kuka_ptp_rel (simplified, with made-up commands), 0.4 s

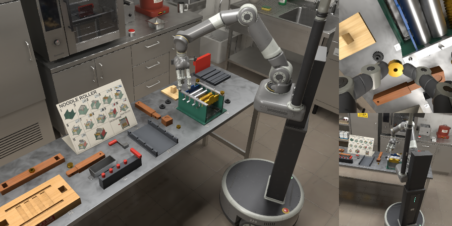R joints -1 32 11 90 -26 68 -133, 646 87 1057, 1 0 -100, -61 79 -1, 19, tips 0 -22 175, 30 95 177, 0 20 177, -30 96 176. Torso joints 815. Base. Camera 1 1775 2115, 32 -74 -59, -92 -40 1

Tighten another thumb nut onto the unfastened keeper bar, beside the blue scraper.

PTP_REL {A1 -0.33, A2 0.00, A3 2.76, A4 2.52, A5 -1.13, A6 -2.35, A7 -6.56}
GRIP(4.3)
